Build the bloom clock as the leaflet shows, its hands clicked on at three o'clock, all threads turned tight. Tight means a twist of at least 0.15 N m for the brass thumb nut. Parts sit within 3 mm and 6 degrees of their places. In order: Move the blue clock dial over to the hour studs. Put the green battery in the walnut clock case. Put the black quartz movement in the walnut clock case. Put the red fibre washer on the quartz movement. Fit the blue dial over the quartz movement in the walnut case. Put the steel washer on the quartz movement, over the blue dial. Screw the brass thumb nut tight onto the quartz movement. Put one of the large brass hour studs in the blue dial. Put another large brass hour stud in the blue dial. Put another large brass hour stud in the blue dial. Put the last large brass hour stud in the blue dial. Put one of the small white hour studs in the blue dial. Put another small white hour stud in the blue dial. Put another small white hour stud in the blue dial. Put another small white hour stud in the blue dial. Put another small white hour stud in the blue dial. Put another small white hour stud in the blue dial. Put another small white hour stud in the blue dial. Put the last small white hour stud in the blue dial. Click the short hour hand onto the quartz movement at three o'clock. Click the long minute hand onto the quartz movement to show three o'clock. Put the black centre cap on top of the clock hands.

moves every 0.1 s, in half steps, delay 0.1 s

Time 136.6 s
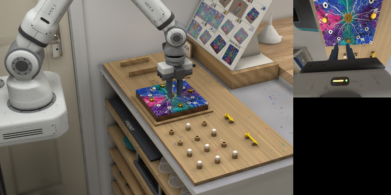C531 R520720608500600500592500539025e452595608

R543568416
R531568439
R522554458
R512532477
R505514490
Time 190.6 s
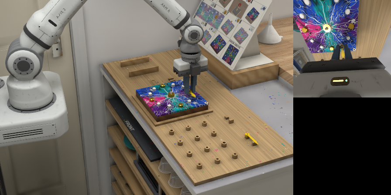C531 R530722625500600500592500539014e462603614

R431492538
R452504526
R477508514
hold
hold
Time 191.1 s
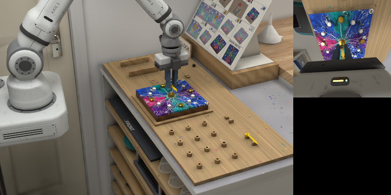C531 R516721633500600500592500540014e452596618

R500500498
hold
hold
R500498500
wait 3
R500500500500502500500
R502502500500506500500
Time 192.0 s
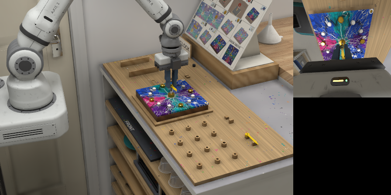C531 R516721633500600500592500540014e452596618

R502506500500506500500
R502508500
R500510500
R500510500
R498510500
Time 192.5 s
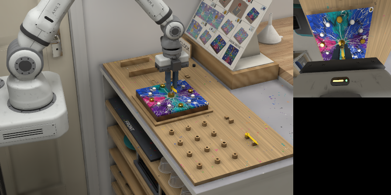C531 R517723633500600500593500537014e454597619

R498510500
R498510500
R500510500
R500510500
R500510500
